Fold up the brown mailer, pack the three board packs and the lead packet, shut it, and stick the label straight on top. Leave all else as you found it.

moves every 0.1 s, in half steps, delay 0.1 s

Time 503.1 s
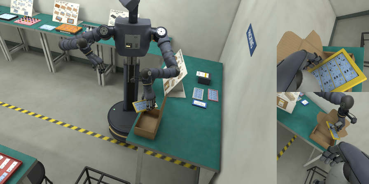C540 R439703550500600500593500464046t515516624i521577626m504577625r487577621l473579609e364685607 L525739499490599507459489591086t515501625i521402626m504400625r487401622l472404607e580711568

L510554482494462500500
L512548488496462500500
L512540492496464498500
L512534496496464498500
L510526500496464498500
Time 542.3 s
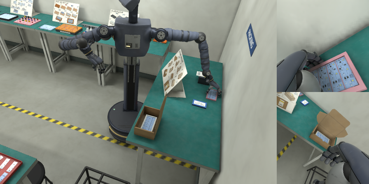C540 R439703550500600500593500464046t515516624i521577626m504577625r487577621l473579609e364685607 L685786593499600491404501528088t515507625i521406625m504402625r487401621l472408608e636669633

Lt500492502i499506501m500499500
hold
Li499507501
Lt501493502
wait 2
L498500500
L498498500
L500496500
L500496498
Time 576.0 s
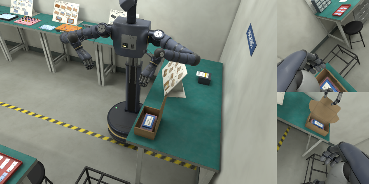C540 R412703566499600500579500439046t515516624i521577626m504577625r487577621l473579609e357685643 L514705520492600506565501576049t515486624i521421626m504421625r487420622l473418609e607682559

B510499422
B510499421
L498500500 B510499419
R500500502 B510499419
B510499421
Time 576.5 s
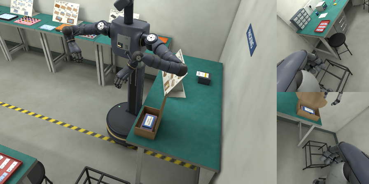C540 R393703587500600500560500420046t515516624i521577626m504577625r487577621l473579609e359685672 L478705516494600508583501555049t515486624i521421626m504421625r487420622l473418609e582682530

B509499424
B509499428
B508499433
L502498500 B507499439
B506499446
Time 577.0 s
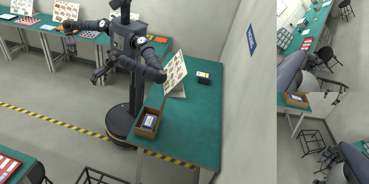C540 R378704615500600500534500406046t515516624i521577626m504577625r487577621l473579609e374685710 L439705522497600509596501529049t515486624i521421626m504421625r487420622l473418609e538682504

B506499454
R502498498 L502500500 B505500463
L502500498 B504500472
B502500482
R502500498 L504500498 B501500491
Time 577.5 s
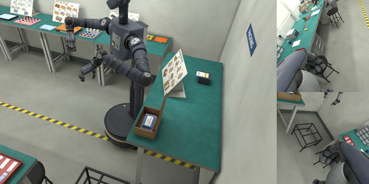C540 R375703628500600500521500402046t515516624i521577626m504577625r487577621l473579609e382685723 L423705528498600509599501516049t515486624i521421626m504421625r487420622l473418609e519682497

R502500498 B503500499
B510500505
B520500510
B529500515
B537500520
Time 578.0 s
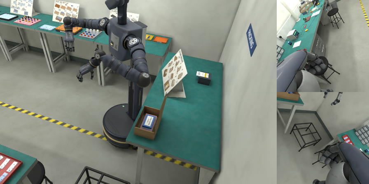C540 R369703622499600500523500403046t515516624i521577626m504577625r487577621l473579609e374685716 L419705523497600509598501518049t515486624i521421626m504421625r487420622l473418609e516681493

B545501524
B553501527
L502502496 B558501528
B562502529
B566502532
